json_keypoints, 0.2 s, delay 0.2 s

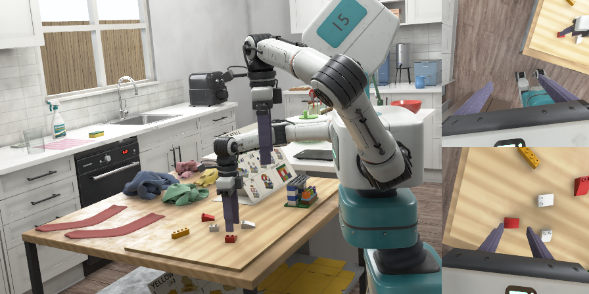R 469 -158 64, -1 0 -100, -15 -99 1, 64. L 326 181 371, 0 0 -100, 0 -100 0, 128. Base. Camera 259 1450 657, 14 -97 -20, -99 -12 -8
{"right": {"points": [470.1, -157.6, 183.6, 475.2, -116.7, 63.4, 462.3, -199.3, 63.9]}, "left": {"points": [325.7, 180.6, 491.1, 325.6, 106.7, 371.0, 325.5, 254.7, 371.2]}, "base": [0.0, 0.0, 0.000]}

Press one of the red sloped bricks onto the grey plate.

{"right": {"points": [475.4, -146.6, 175.3, 479.2, -105.7, 55.1, 470.9, -188.9, 55.6]}, "left": {"points": [325.7, 180.8, 491.1, 325.5, 106.8, 371.1, 325.4, 254.8, 371.1]}}
